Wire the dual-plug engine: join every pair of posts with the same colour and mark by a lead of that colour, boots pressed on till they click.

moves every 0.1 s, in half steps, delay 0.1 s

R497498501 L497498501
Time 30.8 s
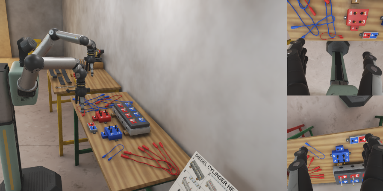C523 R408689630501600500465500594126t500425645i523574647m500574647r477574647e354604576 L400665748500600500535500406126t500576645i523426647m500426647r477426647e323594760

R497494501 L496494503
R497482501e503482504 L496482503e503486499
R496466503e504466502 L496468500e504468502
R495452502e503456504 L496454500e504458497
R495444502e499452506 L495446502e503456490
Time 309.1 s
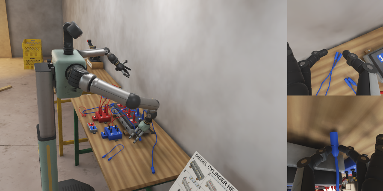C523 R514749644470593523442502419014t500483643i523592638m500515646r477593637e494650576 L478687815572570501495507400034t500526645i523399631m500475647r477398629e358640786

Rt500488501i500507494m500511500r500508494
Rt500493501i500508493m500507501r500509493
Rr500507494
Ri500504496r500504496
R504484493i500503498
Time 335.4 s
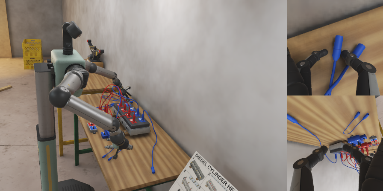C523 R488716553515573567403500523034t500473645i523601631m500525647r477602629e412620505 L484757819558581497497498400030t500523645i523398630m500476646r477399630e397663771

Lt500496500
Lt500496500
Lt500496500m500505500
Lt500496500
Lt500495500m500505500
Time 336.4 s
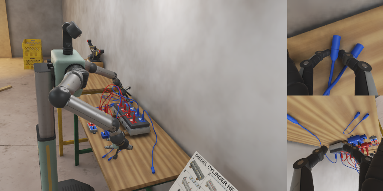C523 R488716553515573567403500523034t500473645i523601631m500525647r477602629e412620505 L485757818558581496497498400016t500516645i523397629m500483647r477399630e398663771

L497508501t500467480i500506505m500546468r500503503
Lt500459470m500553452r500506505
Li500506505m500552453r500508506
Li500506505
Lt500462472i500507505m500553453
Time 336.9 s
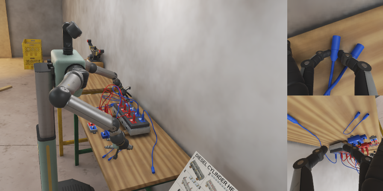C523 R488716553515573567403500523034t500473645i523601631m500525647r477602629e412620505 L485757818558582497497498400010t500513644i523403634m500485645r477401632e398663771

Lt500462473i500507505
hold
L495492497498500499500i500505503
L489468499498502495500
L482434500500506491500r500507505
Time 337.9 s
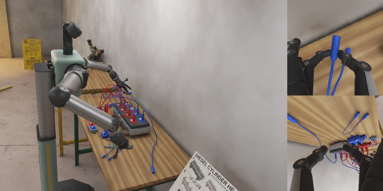C523 R487716553515573567403500523034t500473645i523601631m500525647r477602629e411620505 L479732818567574496487506401010t500513643i523419644m500485646r477414641e371654782

L474388498515522481500t500468480i500500499m500547465r500506503e435448515
L472388497517524482500t500465476i500500499m500550458e439452508
L473388495519524481500t500462472i500501500m500553452e445456505
L472388494520526479500t500462473r500502500e447456501
L472388492522526480500r500501500
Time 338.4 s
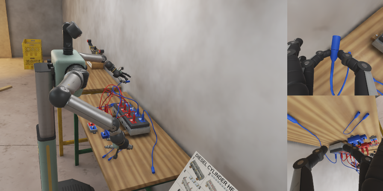C523 R488716553515573567403500523034t500473645i523601631m500525647r477602629e412620505 L472701817577563492470525408010t500513643i523422645m500485645r477422645e353641785

L474388493522526480500
L475390491525526479500
L473390490525526479500
L474388489526526480500
L477388488527526478500
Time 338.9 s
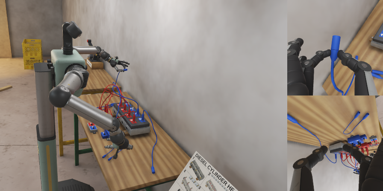C523 R488716553515573566403500523034t500473645i523601631m500525647r477602629e412620505 L466671815585550485457551426010t500513643i523423645m500485645r477423645e340630783

L478388486527524478500
L478388486527524478500
L479390484528524481500
L480388482528524481500
L483386477529522479500
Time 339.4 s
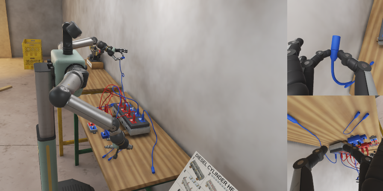C523 R488716553515573566403500523034t500473645i523601631m500525647r477602629e412620505 L460640811589538476455576454010t500513643i523423645m500485645r477423645e334624782

L485388474529522479500
L486390470531524480500
L490390468531524480500
L496392461530522482500
L498394453532524483500e561476512
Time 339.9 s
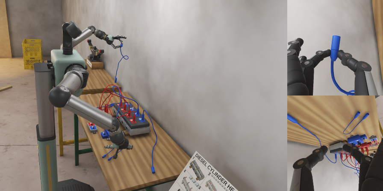C523 R488716553515573566403500523034t500473645i523601631m500525647r477602629e412620505 L457610804590529467465593487010t500513643i523423645m500485645r477423645e341624784

L501400446534524482500
L503402438534524482500e553454503
L509410432532524483500e539444498
L515414426534526484500e527434492
L518420419533526486500e523432487
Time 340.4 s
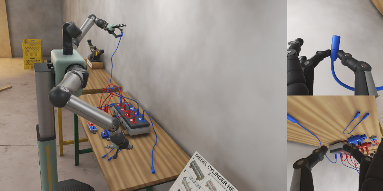C523 R488716553515573566403500523034t500473645i523601631m500525647r477602629e412620505 L458584789585527455482596523010t500513643i523423645m500485645r477423645e355614785

L522424412533524486500e522432484
L522440421528522486500e517442484
L516460440519516490500e511460488
L508478468510508494500e508474493
L501490489
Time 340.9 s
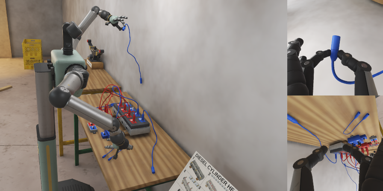C523 R488716553515573567403500523034t500473645i523601631m500525647r477602629e412620505 L464567769578531446500587549010t500513643i523423645m500485645r477423645e360598782

L496498500501500498500
hold
hold
hold
hold
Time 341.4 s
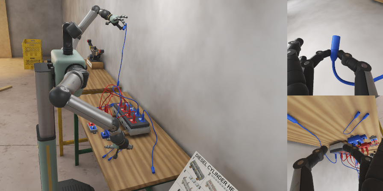C523 R488716553515573566403500523034t500473645i523601631m500525647r477602629e412620505 L465566767578531445502586551010t500513643i523423645m500485645r477423645e360597782

hold
L497498501
hold
hold
hold
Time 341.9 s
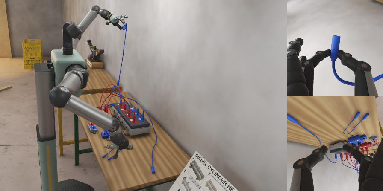C523 R488716553515573566403500523034t500473645i523601631m500525647r477602629e412620505 L465566767578531445502586551010t500513643i523423645m500485645r477423645e360597781

hold
hold
hold
hold
hold
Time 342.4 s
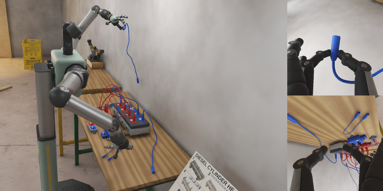C523 R488716553515573566403500523034t500473645i523601631m500525647r477602629e412620505 L465566767578531445502586551010t500513643i523423645m500485645r477423645e360597782

hold
hold
hold
hold
hold
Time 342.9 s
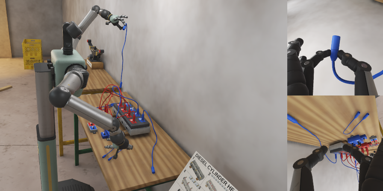C523 R488716553515573566403500523034t500473645i523601631m500525647r477602629e412620505 L465566767578531445502586551010t500513643i523423645m500485645r477423645e360597782

hold
hold
hold
hold
hold
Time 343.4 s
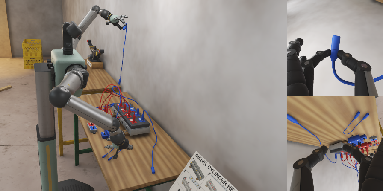C523 R488716553515573566403500523034t500473645i523601631m500525647r477602629e412620505 L465566767578531445502586551010t500513643i523423645m500485645r477423645e360597782

hold
hold
hold
Lt500463474i500499500m500553451
hold
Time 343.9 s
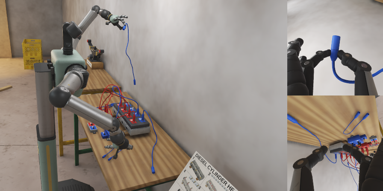C523 R488716553515573566403500523034t500473645i523601631m500525647r477602629e412620505 L465566767578531445502586551010t500513643i523423645m500485645r477423645e360597782

hold
hold
hold
hold
hold
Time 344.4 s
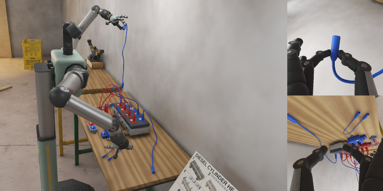C523 R488716553515573566403500523034t500473645i523601631m500525647r477602629e412620505 L465566767578531445502586551010t500513643i523422645m500485645r477423645e360597782

hold
hold
hold
hold
hold
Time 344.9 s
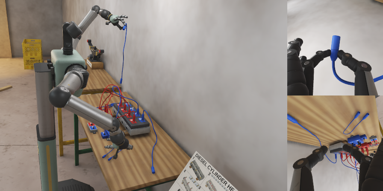C523 R488716553515573566403500523034t500473645i523601631m500525647r477602629e412620505 L465566767578531445502586551010t500513643i523422645m500485645r477423645e360597782

hold
hold
hold
hold
hold
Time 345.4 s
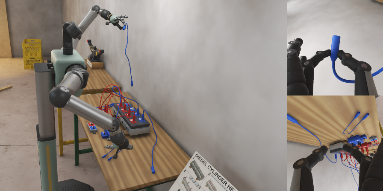C523 R488716553515573566403500523034t500473645i523601631m500525647r477602629e412620505 L465566767578531445502586551010t500513643i523422645m500485645r477423645e360597782

hold
hold
hold
hold
hold
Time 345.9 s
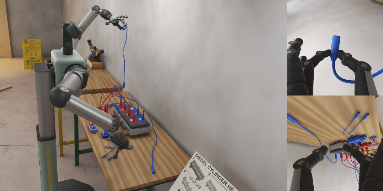C523 R488716553515573566403500523034t500473645i523601631m500525647r477602629e412620505 L465566767578531445502586551010t500513643i523422645m500485645r477423645e360597782

hold
hold
hold
hold
hold
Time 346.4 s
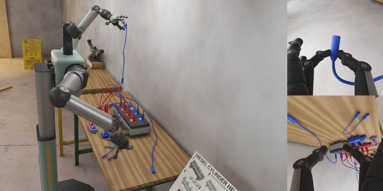C523 R488716553515573566403500523034t500473645i523601631m500525647r477602629e412620505 L465566767578531445502586551010t500513643i523422645m500485645r477423645e360597782

hold
hold
hold
hold
hold
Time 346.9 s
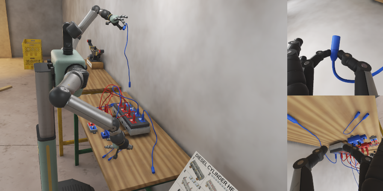C523 R488716553515573566403500523034t500473645i523601631m500525647r477602629e412620505 L465566767578531445502586551010t500513643i523422645m500485645r477423645e360597782

hold
hold
hold
hold
hold
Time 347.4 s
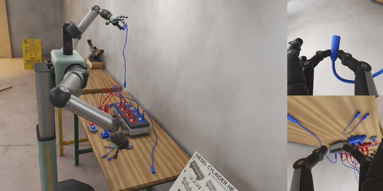C523 R488716553515573566403500523034t500473645i523601631m500525647r477602629e412620505 L465566767578531445502586551010t500513643i523422645m500485645r477423645e360597782

hold
hold
hold
hold
L509490491503502499500
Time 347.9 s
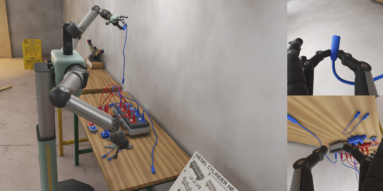C523 R488716553515573566403500523034t500473645i523601631m500525647r477602629e412620505 L465566767578531445502586551010t500513643i523422645m500485645r477423645e360597782

L526478480506504497500
L548466460512506495500
L566460445515508492500
L571460431516510491500t500463475m500553450
L567466422517510493500
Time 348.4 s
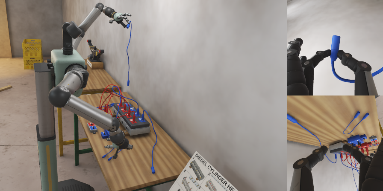C523 R488716553515573566403500523034t500473645i523601631m500525647r477602629e412620505 L475560760576532444507582557010t500513643i523422645m500485645r477423645e370589778

L559472416517510493500
L551480414517512493500
L544486410517512493500
L539494405516512495500e539472469
L533500400517514498500
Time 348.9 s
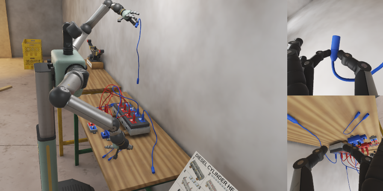C523 R488716553515573567403500523034t500473645i523601631m500525647r477602629e412620505 L492554737572537442518571568010t500513643i523422645m500485645r477423645e385579769

L526504400517514498500
L521508400516514495500
L515512399515514497500
L511514399517516498500
L506518399517516498500
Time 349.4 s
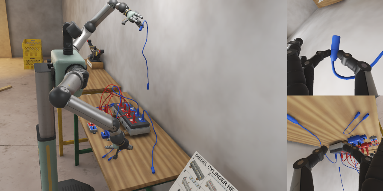C523 R488716553515573567403500523034t500473645i523601631m500525647r477602629e411620505 L500556709565545439529559575010t500513643i523422645m500485645r477423645e396573760

L501522401517516498500
L496528401517518498500
L491534402518520496500e524486468
L485542408518522496500
L478552414520522497500
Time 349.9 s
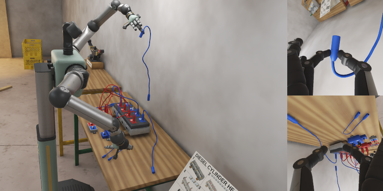C523 R488716553515573567403500523034t500473645i523601631m500525647r477602629e411620505 L501563681556555437543546578010t500513643i523422645m500485645r477423645e404569751

L477560420520522497500
L475566428518522496500
L472572433517522498500t500467480i500502501m500550457r500501501
L468578442517522498500t500472484i500506502m500546465r500506502
L466582448516522495500t500477489m500540473r500507503
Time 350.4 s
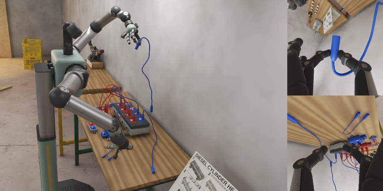C523 R488716553515573567403500523034t500473645i523601631m500525647r477602629e411620505 L496581659544565438560530574010t500513643i523422645m500485645r477423645e411570746

L464586453516522495500t500482492m500533480r500505502
L464588458515522497500t500483493i500499500m500531482r500499500e518514496
L464588465515520497500t500480491i500497499m500534480r500496499
L466588470514520496500t500481492m500530483r500496498
L475566480511516497500t500480491i500498499r500497498
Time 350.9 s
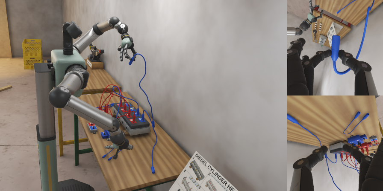C523 R488716553515573567403500523034t500473645i523601631m500525647r477602629e411620505 L487605646534573441575517564011t500515645i523426647m500486645r477427647e416574745

L484538492505508498500i500498499r500498499
L490514497503504499500t500476488i500498499m500535478r500498499
L493502501t500480491i500499500m500530483
hold
hold
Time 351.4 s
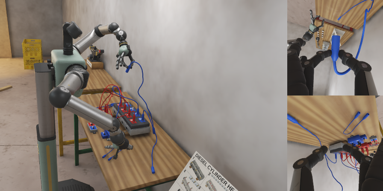C523 R488716553515573567403500523034t500473645i523601631m500525647r477602629e411620505 L484616643530576442580513559011t500515645i523423645m500486645r477423645e418577745

hold
hold
L496498503
L494498503
hold
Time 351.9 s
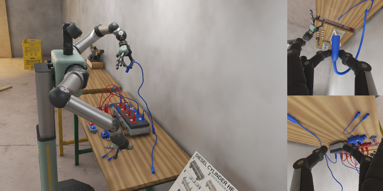C523 R488716553515573567403500523034t500473645i523601631m500525647r477602629e411620505 L484616643530576442580513559011t500515645i523423646m500486645r477423645e418577745

hold
hold
L502488492501502498500
L509476482501504498500m500529484
L515464467502508496500
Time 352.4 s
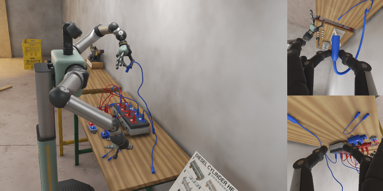C523 R488716553515573567403500523034t500473645i523601631m500525647r477602629e411620505 L484615642530576442580513558011t500515645i523423646m500486645r477423645e418576744

L520458454503510495500
L520464445504512493500t500477489i500499499m500532482
L519474440504514493500t500473486m500537477r500499500
L515492438506516494500t500469482m500541471
L512510439506514494500t500466479m500545465
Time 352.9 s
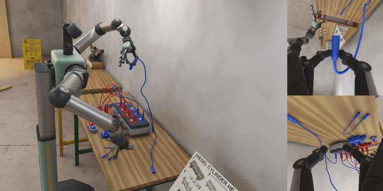C523 R488716553515573567403500523034t500473645i523601631m500525647r477602629e411620505 L490606629527576442586508550011t500515645i523423645m500486645r477423645e423570729

L506530446506512494500t500463475m500549459
L501544455506512497500t500460472m500552453e518506458
L495556468506510497500
L491558479505508496500
L491546491
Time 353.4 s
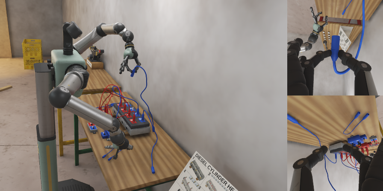C523 R488716553515573567403500523034t500473645i523601631m500525647r477602629e411620505 L492616615523579444592502540010t500514644i523422645m500486645r477422645e428571716

L494526499501502498500t500463474i500501501m500550456r500501500
L495510502t500467479i500504502m500546465r500504501
Lt500472484i500507503m500541473r500506502
Lt500477488m500534480r500507503
L496498500t500481491i500502501m500529485r500502501
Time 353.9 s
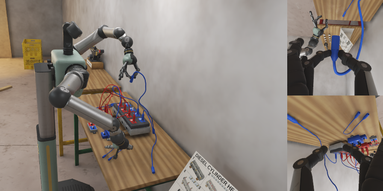C523 R488716553515573567403500523034t500473645i523601631m500525647r477602629e411620505 L491623614522580444593500537010t500514644i523425646m500486645r477425646e430573716

Li500498499r500498500
hold
Li500496498r500496498
hold
hold
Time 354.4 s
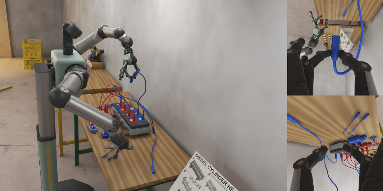C523 R488716553515573567403500523034t500473645i523601631m500525647r477602629e411620505 L491623614522580444593500537011t500515645i523425646m500486645r477425647e430573716

hold
L494480503498498499500
L491458504495496497500
L486436504491496495500
L483422507489494494500t500475487i500499500m500534480r500499500
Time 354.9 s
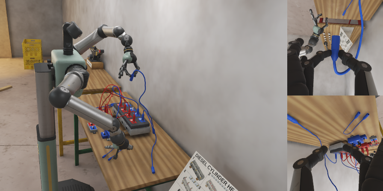C523 R488716553515573567403500523034t500473645i523601631m500525647r477602629e411620505 L491619614524579443592500539011t500515645i523424645m500486645r477424645e429572717

L481416506488492493500t500471484m500539475
L479414505488492493500t500468480m500543469
L479414505488492493500t500464477m500547463e474476511
L479416505488492493500t500461473m500550457e472476510
L476416503488492493500t500460472m500552454e473478508
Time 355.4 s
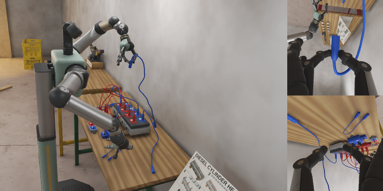C523 R488716553515573567403500523034t500473645i523601631m500525647r477602629e411620505 L487597615532571437589500545010t500514644i523422645m500486645r477423645e422567722

L476420503488492493500
L478438502491494495500
L483458502493496496500
L492480502
L496494503
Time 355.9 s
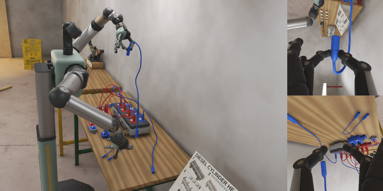C523 R488716553515573567403500523034t500473645i523601631m500525647r477602629e411620505 L482579615539563433586500551010t500514644i523422645m500486645r477423645e417562724

hold
hold
hold
hold
L492498502
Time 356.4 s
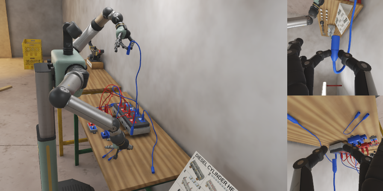C523 R488716553515573567403500523034t500473645i523601631m500525647r477602629e411620505 L483578615539563433586500551010t500514644i523422645m500486645r477423645e416562724

hold
hold
hold
hold
hold
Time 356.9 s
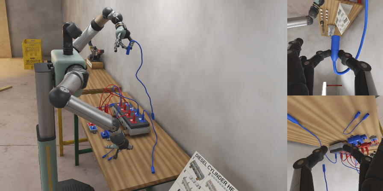C523 R488716553515573567403500523034t500473645i523601631m500525647r477602629e411620505 L482578615539562433586500551010t500514644i523422645m500486645r477423645e416562724

hold
hold
hold
hold
hold
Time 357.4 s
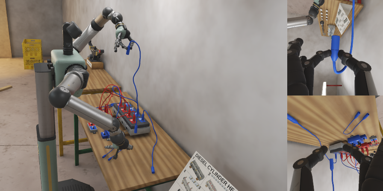C523 R488716553515573567403500523034t500473645i523601631m500525647r477602629e411620505 L482578615539563433586500551010t500514644i523422645m500486645r477423645e416562724

hold
hold
hold
hold
hold
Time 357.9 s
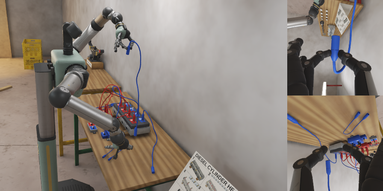C523 R488716553515573567403500523034t500473645i523601631m500525647r477602629e411620505 L482578615539563433586500551010t500514644i523422645m500486645r477423645e416562724

hold
hold
hold
hold
Lt500461471m500552455
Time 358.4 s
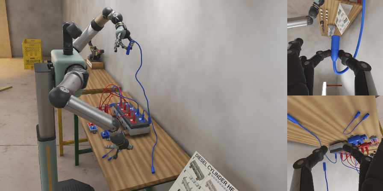C523 R488716553515573567403500523034t500473645i523601631m500525647r477602629e411620505 L482578615539563433586500551010t500514644i523422645m500486645r477423645e416562724

hold
hold
hold
hold
hold
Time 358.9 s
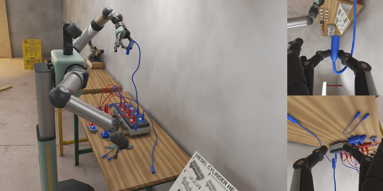C523 R488716553515573567403500523034t500473645i523601631m500525647r477602629e411620505 L482578615539563433586500551010t500513644i523422645m500486645r477423645e416562724

hold
hold
hold
hold
hold
